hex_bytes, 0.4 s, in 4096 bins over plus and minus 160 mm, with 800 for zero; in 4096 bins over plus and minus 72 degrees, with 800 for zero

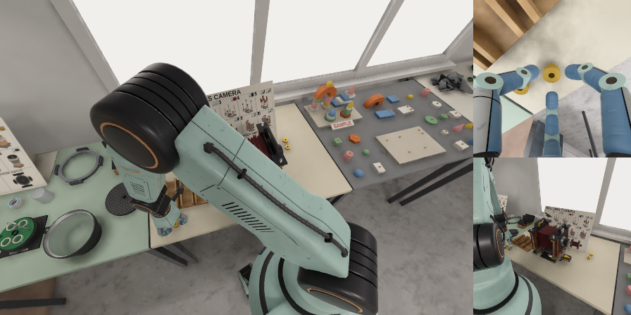R -234 739 209, -1 100 0, 57 0 -82, 38, tips 0 -27 147, 24 13 146, -23 13 147. Base. Camera 771, 0 83 56, 100 0 0

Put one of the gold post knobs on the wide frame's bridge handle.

7FE7FB879800800800BBA800800800800800800800800800800800800
